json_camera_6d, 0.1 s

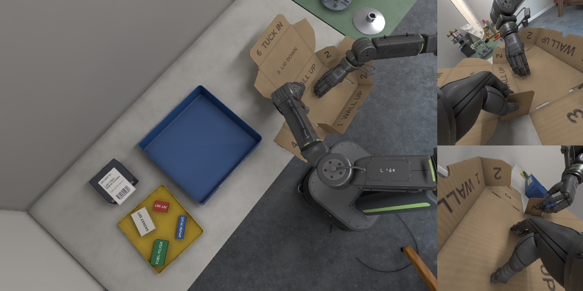R 447 -232 1242, -4 29 96, -80 56 -20, 81, tips 12 -12 102, 18 89 104, 3 90 105, -11 91 102, -24 87 86. L 299 -174 1162, 14 35 93, -51 83 -23, 2, tips 13 -29 105, 18 -43 106, 3 -45 106, -10 -46 102, -24 -45 92. Base. Camera 1986, 1 -26 -96
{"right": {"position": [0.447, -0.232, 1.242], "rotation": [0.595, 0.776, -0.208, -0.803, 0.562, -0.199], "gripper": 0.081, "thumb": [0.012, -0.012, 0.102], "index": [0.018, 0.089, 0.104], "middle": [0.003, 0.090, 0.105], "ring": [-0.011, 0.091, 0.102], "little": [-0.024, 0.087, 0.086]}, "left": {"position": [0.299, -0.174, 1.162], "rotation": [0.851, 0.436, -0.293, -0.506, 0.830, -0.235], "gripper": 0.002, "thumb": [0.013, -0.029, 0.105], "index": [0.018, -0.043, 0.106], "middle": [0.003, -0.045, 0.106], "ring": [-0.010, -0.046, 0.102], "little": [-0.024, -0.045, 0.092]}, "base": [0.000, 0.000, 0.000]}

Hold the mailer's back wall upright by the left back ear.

{"right": {"position": [0.449, -0.230, 1.249], "rotation": [0.595, 0.775, -0.214, -0.803, 0.561, -0.202], "gripper": 0.074, "thumb": [0.012, -0.007, 0.103], "index": [0.018, 0.089, 0.104], "middle": [0.002, 0.084, 0.106], "ring": [-0.011, 0.090, 0.102], "little": [-0.024, 0.088, 0.086]}, "left": {"position": [0.299, -0.175, 1.163], "rotation": [0.852, 0.434, -0.293, -0.505, 0.830, -0.236], "gripper": 0.000, "thumb": [0.014, -0.039, 0.101], "index": [0.017, -0.037, 0.103], "middle": [0.003, -0.043, 0.104], "ring": [-0.010, -0.039, 0.102], "little": [-0.024, -0.040, 0.092]}, "base": [0.000, 0.000, 0.000]}
